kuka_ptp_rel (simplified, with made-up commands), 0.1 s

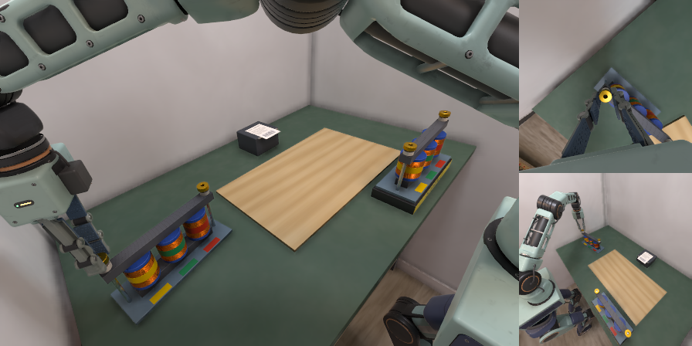R joints -30 56 26 53 -22 75 -15, 524 431 957, 0 0 -100, 91 -40 0, 25. Torso joints 349. Base. Camera 130 384 1276, 64 -52 -57, -68 -73 -9

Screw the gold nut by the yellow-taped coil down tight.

PTP_REL {A1 -0.90, A2 -0.36, A3 -2.18, A4 0.12, A5 1.91, A6 -0.32, A7 10.56}
GRIP(16.3)
